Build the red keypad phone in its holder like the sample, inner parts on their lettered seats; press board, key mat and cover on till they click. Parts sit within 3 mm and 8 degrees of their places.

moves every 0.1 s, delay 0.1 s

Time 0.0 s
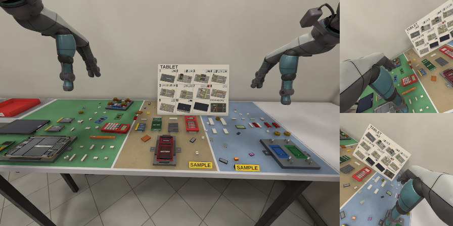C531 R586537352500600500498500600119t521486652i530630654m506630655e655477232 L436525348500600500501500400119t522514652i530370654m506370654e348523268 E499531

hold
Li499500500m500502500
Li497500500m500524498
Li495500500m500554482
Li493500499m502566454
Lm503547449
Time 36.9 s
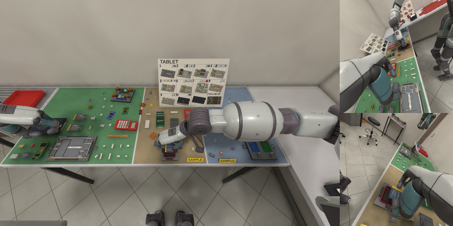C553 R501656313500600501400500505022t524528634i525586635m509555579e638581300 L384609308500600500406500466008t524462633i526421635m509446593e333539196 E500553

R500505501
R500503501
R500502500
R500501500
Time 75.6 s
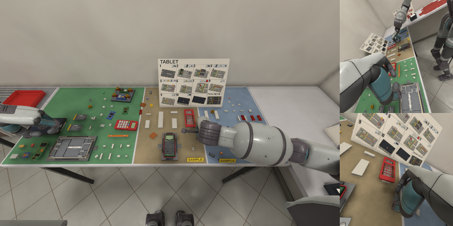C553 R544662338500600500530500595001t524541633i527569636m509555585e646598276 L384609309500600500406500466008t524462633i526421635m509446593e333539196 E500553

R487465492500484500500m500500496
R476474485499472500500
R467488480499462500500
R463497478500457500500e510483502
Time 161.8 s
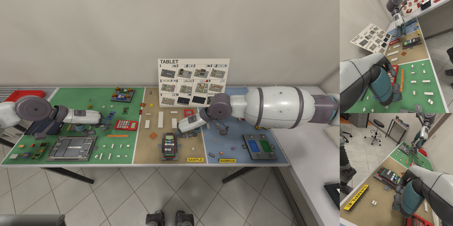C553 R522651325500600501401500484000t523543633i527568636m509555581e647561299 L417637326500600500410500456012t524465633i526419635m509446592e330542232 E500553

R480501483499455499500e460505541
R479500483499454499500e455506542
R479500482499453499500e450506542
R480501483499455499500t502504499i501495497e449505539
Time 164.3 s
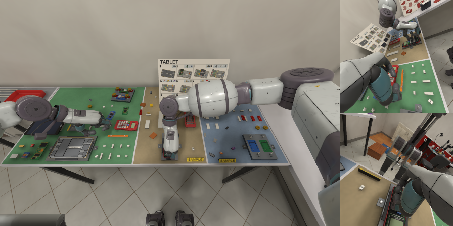C553 R506659310500600500491500400000t525542634i527567636m509555581e608569328 L417637326500600500410500456012t524465633i526419635m509446592e330542232 E500553

hold
Rt500503499i500498499
R499501500t499500500i500499500
R499501500500499500500t500499500i500501500
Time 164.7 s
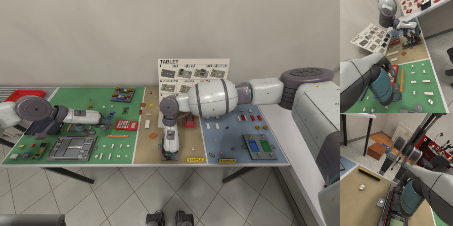C553 R505659310500600500491500400000t524542634i527567636m509555581e607569328 L417637326500600500410500456012t524465633i526419635m509446592e330542232 E500553

R500499500
R503491502500501500500t501498500i500502500
R507483505500505500500t500498500i499503500m500500501
R522482515500515500500t500495500i499508500m500499506e533485485
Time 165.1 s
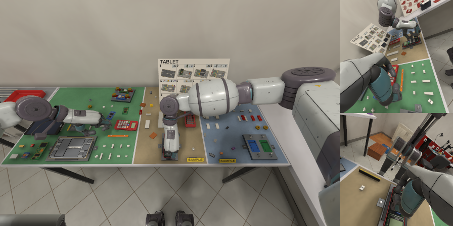C553 R506657311500600500490500401001t525541634i527569636m509555581e608568328 L417637326500600500410501456012t524465633i526419635m509446592e330542232 E500553

R538488525500525500500t500493499i499510499m500500507e552485472
R550493534500533501500t500491500i499511499m500500507e562487460
R554498537500536501500t500492500i499509500m500500506e561490454
R555500538500536501500t499496500i499506500e556491452
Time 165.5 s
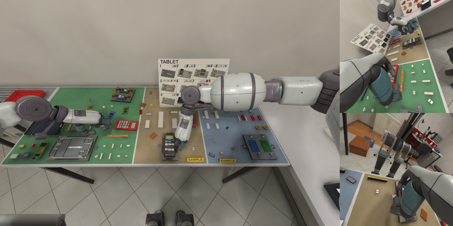C553 R522652322500600500454500411014t525532634i526581635m509554589e626562318 L417637326501600500410501456012t524465633i526419635m509446592e330542232 E500553

R554500538500536500500t500500499e549492453
R554500538500536500500e543492454
R554500537500536500500e537491455
R555500537501537500500t500501500e532491457
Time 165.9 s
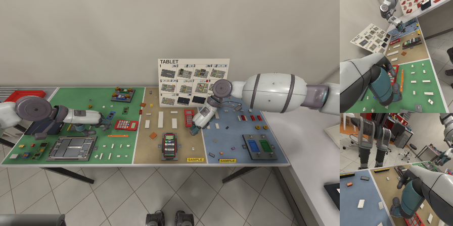C553 R545652338500600499415500447018t524531633i525585635m509554592e648559298 L417637326501600500410501455012t524465633i526419635m509446592e330542232 E500553

R554500537501537500500e527491460
R554501538501536500500e523492464
R554500539501536500500e519491468
R554501538501536500500e516492472
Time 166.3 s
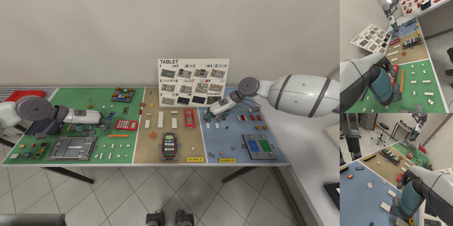C553 R568652354500600499400500497017t524532633i525585635m509554592e659555282 L417637326500600500410501456012t524465633i526419635m509446592e330542232 E500553

R553499538501537500500e513492476
R553500538501537500500e510492481
R551500540501537500500
R547500545501537499500
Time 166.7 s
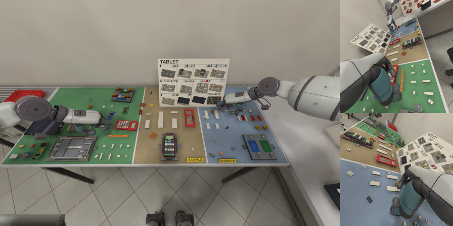C553 R593652372499600499416500555017t524532633i525585635m509554592e665551271 L417637326500600500410501455012t524465633i526419635m509446592e330542232 E500553

R541500550501537499500
R530501553501535499500
R519501551501532499500e488495526
R510501542501524499500e488496525
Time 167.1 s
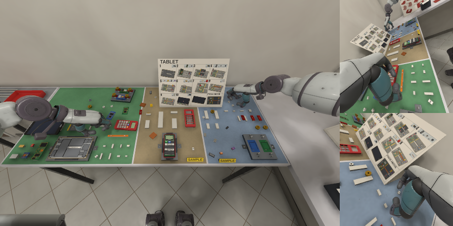C553 R607653393499600499453501589017t524532633i525585635m509554592e662550277 L417637326500600500410500456012t524465633i526419635m509446592e330542232 E500553

R505502530502516499500e490499519
R502507516501509498500
R501506508501505498500
R500506503
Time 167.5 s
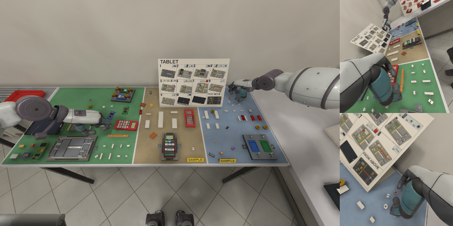C553 R609654401500600500469500595017t524532633i525585635m509554592e659550283 L417637326500600500410500456012t524465633i526419635m509446592e330542232 E500553

R499505501
hold
hold
hold
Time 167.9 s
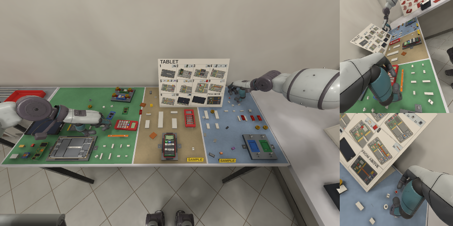C553 R609655402500600500469500595017t524532633i525585635m509554592e659551283 L417637326500600500410500456012t524465633i526419635m509446592e330542232 E500553

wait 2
R496505499t500503500i501497500
R492511499t500504500i501495500
R491517498t500504500
R492518499i500495500
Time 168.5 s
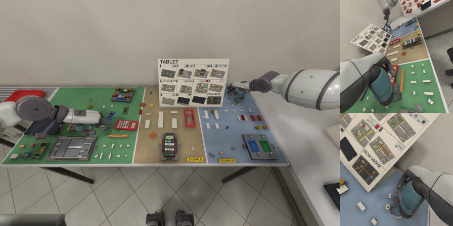C553 R608657401500600500469500595014t524534633i526582635m509554592e658552284 L417637326500600500410500456012t524465633i526419635m509446592e330542232 E500553

R495516499t500502500i500495500
R498512500i500495500
R500508500t500502500i501495500
R500506499t500503500i501495500
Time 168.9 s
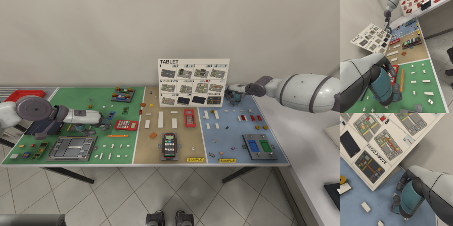C553 R605664401500600500469500595007t525537633i526575635m509554592e657555286 L417637326500600500410500456012t524465633i526419635m509446592e330542232 E500553

Rt500503500i501495500
Rt499504500i500495500
Rt499504500i500495500
Rt500504500i501495500
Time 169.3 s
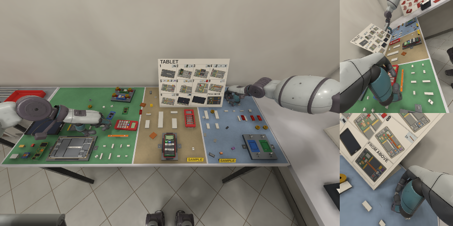C553 R605665401500600500469500595001t524541633i527570636m509554592e657555286 L417637326500600500410500456012t524465633i526419635m509446592e330542232 E500553

Rt501501499i501498499
Rt501503498i501497497m500500497
Rm500499496
Rt500506498i500495498m500500496
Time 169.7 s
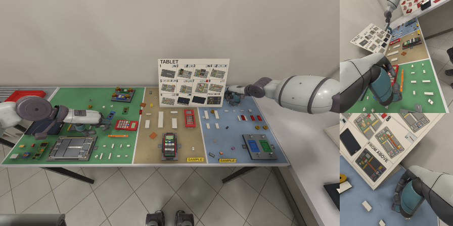C553 R605665401500600500469500595001t524541633i528569636m509554591e657555286 L417637326500600500410500456012t524465633i526419635m509446592e330542232 E500553

R500498500m500500496
R500491500
R500481499500498500500t501505498m500500496
R499469490500491500500e509483488
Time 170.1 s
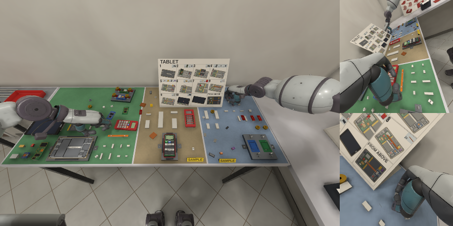C553 R605663401500600500469500595000t523541634i527569637m509554586e658554285 L417637326500600500410500456012t524465633i526419635m509446592e330542232 E500553

R497465479500482500500m500500496
R496475473500477500500
R495491471499474501500
R495500471499473501500m500501499e507514483
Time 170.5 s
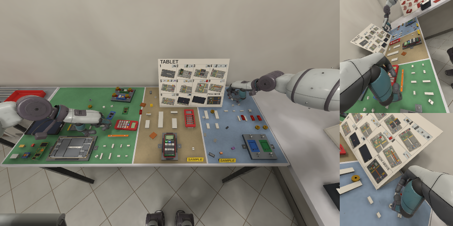C553 R605652394501600501450499586000t523541634i527569637m509554582e662549279 L417637327501600500410501456012t524465633i526419635m509446592e330542233 E500553

R492500471499470501500e506519483
R486501467499465500500e502518491
R478500466499460500500e498513501
R469499467499456500500e493510512
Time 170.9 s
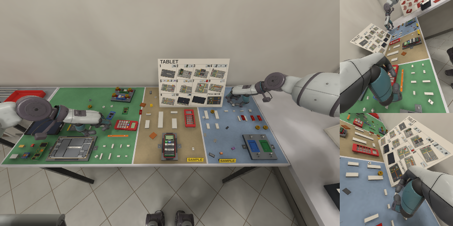C553 R601651381501600501418500557001t523541634i527569637m509555581e664555272 L417637326500600500410500455012t524465633i526419635m509446592e330542232 E500553

R462501468499454500500e488510522
R457502470498453500500e483510529
R456502471498453500500e480510534
R456501471498453500500e477509537
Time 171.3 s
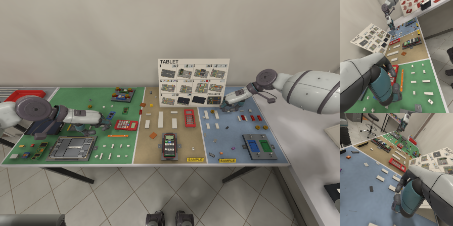C553 R585651367500600502401501488001t523541634i527569637m509555581e658559282 L417637326500600500410500456012t524465633i526419635m509446592e330542232 E500553

R456501470498453500500e474509538
R456500471499453499500e471507539
R455501471499453499500e468507540
R455501471499452499500e465507541
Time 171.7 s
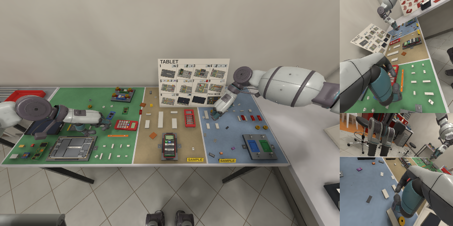C553 R567651354499600502429501429001t523541634i527569637m509555581e647562297 L417637326500600500410500456012t524465633i526419635m509446592e330542232 E500553

R455500471499453499500e462506541
R456501470499453498500e459502542
R456501470499453498500e455497543
R455500471499453499500e452498541
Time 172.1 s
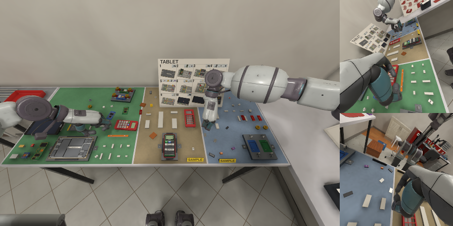C553 R549651342499600501489501401001t523541634i527569637m509555581e632563313 L417637326500600500410500456012t524465633i526419635m509446592e330542232 E500553

R455500471499453499500e449500538
R456501470499453499500e446502535
R456500471500453499500e442495535
R456500471500454499500e436483536
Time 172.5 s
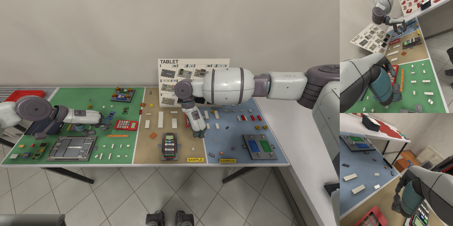C553 R530651330499600500554500416001t523541634i527569637m509555581e610562328 L417637326500600500410500456012t524465633i526419635m509446592e330542232 E500553

R457501471500455499500e431477534
R459500473500458499500e429471529
R465501476500463500500e434473522
R474505482500472500500e451485513
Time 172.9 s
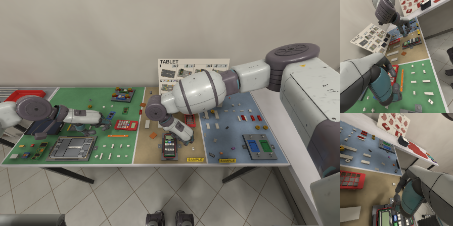C553 R513652319500600500594500465001t523541634i527569637m509555581e582551340 L417637326500600500410500456012t524465633i526419635m509446592e330542232 E500553

R483509488499481500500
R492509495500490500500
R498508498
R500506499
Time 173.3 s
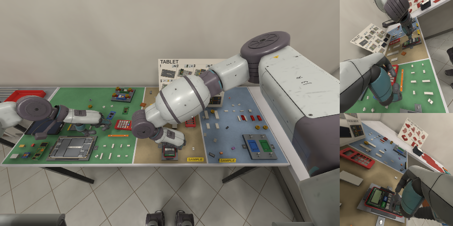C553 R507655314500600500599500489001t523541634i527569637m509555581e573552342 L417637326500600500410500456012t524465633i526419635m509446592e330542232 E500553

R500504500
hold
hold
hold
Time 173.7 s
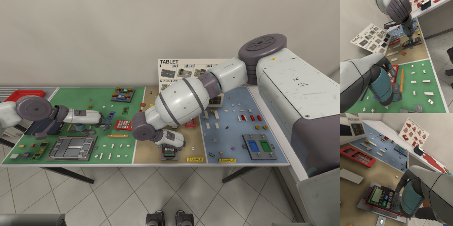C553 R507656314500600501599500488001t523541634i527569637m509555581e573553342 L417637326500600500410500456012t524465633i526419635m509446592e330542232 E500553

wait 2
R500504500500499500500
R500508500
R501508500t502505499i501495497
R501505501
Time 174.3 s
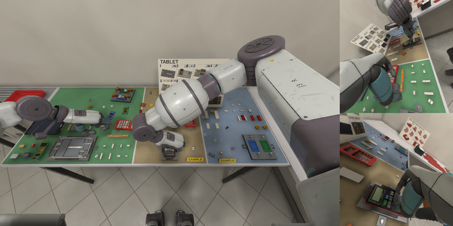C553 R507659314500600500599500489001t524541634i527569636m509555581e572554342 L417637326500600500410500456012t524465633i526419635m509446592e330542232 E500553

R500502501
hold
hold
hold
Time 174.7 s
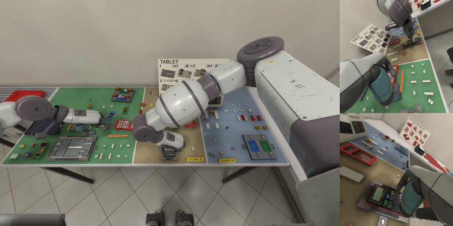C553 R507659314500600501599500489001t524541635i527569636m509555581e572554342 L417637326500600500410500456012t524465633i526419635m509446592e330542232 E500553

hold
hold
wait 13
R500501500t501504498i501496498
Rt500502499i500498499
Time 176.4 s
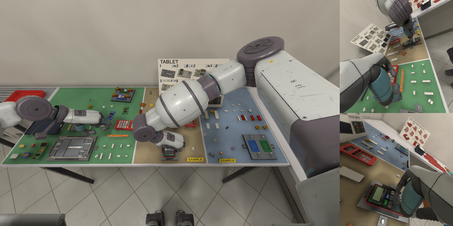C553 R507659314500600501599500489001t525541635i527569636m509555581e572554342 L417637326500600500410500456012t524465633i526419635m509446592e330542232 E500553

Rt500499500i500501500
R500499501
R502491501500502500500t500498500i500501500
R505483503500506500500i500502500
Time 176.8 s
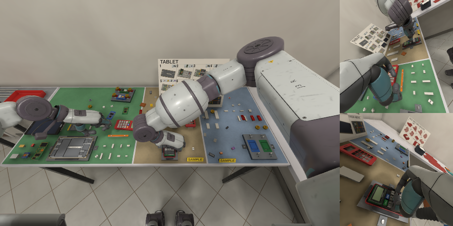C553 R507659314500600501599500489001t524540634i527569636m509555581e572554342 L417637326500600500410500456012t524465633i526419635m509446592e330542232 E500553

R514483509500519500500t500497500i499506500m500499504
R523488515499533500500t500495499i499509499m500500507
R530494519499542501500t500493499i499510499m500500508e554501487
R533498521499544501500t500492499i499509499m500500507e556501483
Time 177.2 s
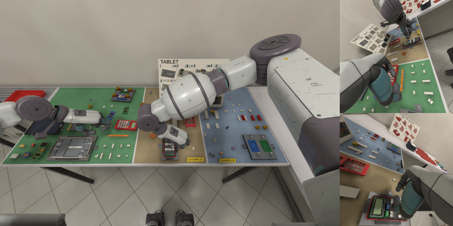C553 R514652319500600500590500457009t524536634i526577635m509554586e589552339 L417637326501600500410501455012t524465633i526419635m509446592e330542232 E500553

R533500521500545501500t500496500i499506500e557503479
R532500521500545500500t500499500m500500503e556504475
R532500520499545500500t500501500e554504473
R532500521500545501500t500501500e553502470
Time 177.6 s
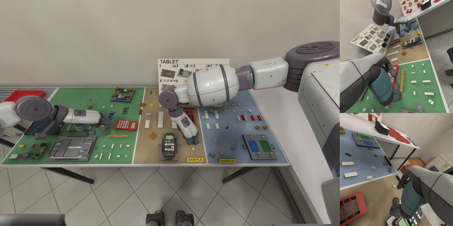C553 R527652328500600500545500411018t524531633i525584635m509554592e612553329 L417637326500600500410501456012t524465633i526419635m509446592e330542232 E500553

R533501521500545501500e552502467
R533500521500545501500e550501465
R532500521500545501500e548501462
R532501520500545501500e545500460
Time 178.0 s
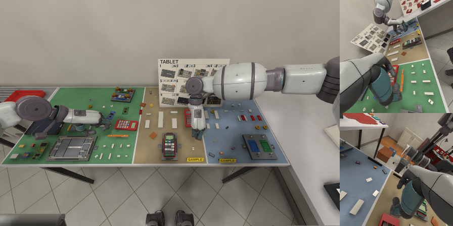C553 R541652336500600500481500402017t524531633i525584635m509554593e632554314 L417637326501600500410501455012t524465633i526419635m509446592e330542232 E500553

R532500521501545501500e543498459
R532501520501545501500e540498458
R532501520500545501500e537498457
R532499521501545501500e534495457
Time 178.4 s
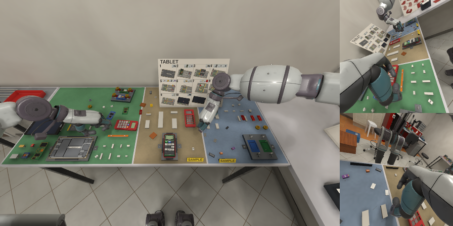C553 R554652345500600500424500434017t524531633i525584635m509554593e649553298 L417637326501600500410501455012t524465633i526419635m509446592e330542232 E500553

R532500520501545500500e530495457
R532501519501545500500e527495459
R532498521501545501500e524491461
R531502519501544501500e520491465
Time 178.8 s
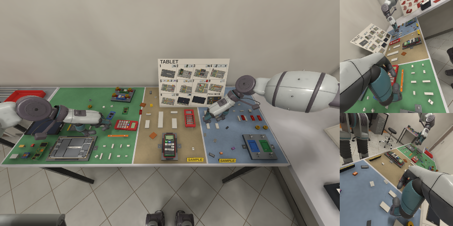C553 R566652353501600499401501487017t524531633i525584635m509554593e658551285 L417636326501600501410501456012t524465633i526419635m509446592e330542232 E500553

R528500519502540500500
R525499517502537500500
R522501514501534500500
R520501514501531500500
